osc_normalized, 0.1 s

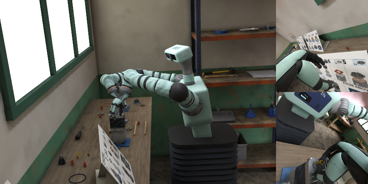R 477 -4 222, 0 0 -100, -76 65 0, 4, tips 15 27 91, 15 50 91, 6 38 53. L 448 401 331, 9 2 -100, -49 -87 -6, 44, tips 13 -10 105, 18 -67 105, 4 -68 105. Base. Camera 225 1893 886, 7 -96 -28, -100 -5 -7

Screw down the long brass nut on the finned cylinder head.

[-0.002, -0.003, -0.005, -0.005, -0.001, 0.277, 0.71, -0.003, -0.017, 0.000, -0.003, 0.015, 0.000, 0.000, 0.001, 0.015, 0.000, 0.000, 0.000, 0.000, 0.000, 0.000, -0.10, 0.000, 0.000, 0.000, 0.000, 0.000, 0.000, 0.000, 0.000, 0.000, 0.000, 0.000, 0.000]
